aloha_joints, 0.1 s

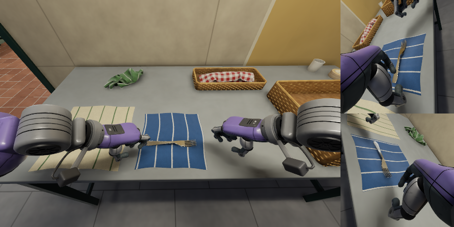R joints 107 81 -93 142 63 -47 22, 372 -175 88, 0 0 -100, 70 71 0, 17, tips 17 24 107, 17 70 108, 6 43 74, -10 40 66. L joints 86 70 -72 144 59 -54 20, 355 112 82, 2 -2 -100, -56 83 -3, 17, tips 17 -25 107, 17 -70 108, 7 -44 74, -10 -40 66. Torso joints 384. Base. Head 0 49. Camera 179 0 460, 66 0 -75, 0 -100 0
[1.505, 1.223, -1.262, 2.513, 1.034, -0.940, 0.356, 0.18, 0.017, -0.025, 0.107, 0.017, -0.070, 0.108, 0.007, -0.044, 0.074, -0.010, -0.040, 0.066, 1.875, 1.416, -1.620, 2.476, 1.107, -0.826, 0.388, 0.18, 0.017, 0.024, 0.107, 0.017, 0.070, 0.108, 0.006, 0.043, 0.074, -0.010, 0.040, 0.066, 0.384, 0.000, 0.000, 0.000, 0.001, 0.850]

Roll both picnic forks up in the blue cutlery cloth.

[1.503, 1.222, -1.262, 2.513, 1.031, -0.939, 0.361, 0.18, 0.017, -0.024, 0.107, 0.017, -0.070, 0.107, 0.007, -0.044, 0.074, -0.010, -0.040, 0.066, 1.875, 1.415, -1.620, 2.476, 1.107, -0.826, 0.388, 0.18, 0.017, 0.024, 0.106, 0.017, 0.070, 0.108, 0.006, 0.043, 0.074, -0.010, 0.040, 0.066, 0.384, 0.000, 0.000, 0.000, 0.002, 0.849]
